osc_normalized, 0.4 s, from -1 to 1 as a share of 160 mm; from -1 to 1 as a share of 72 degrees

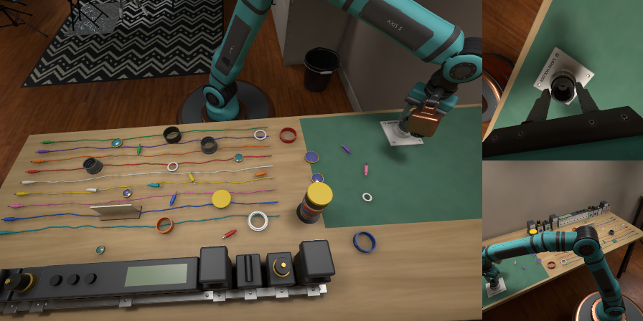R 445 685 827, -1 0 -100, 64 77 -1, 48. Base. Camera 961 160 1432, -52 -5 -85, -2 100 -5

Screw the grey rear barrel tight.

[-0.007, -0.003, -0.003, 0.002, -0.003, 0.661, 0.13, 0.000, 0.000, 0.000]
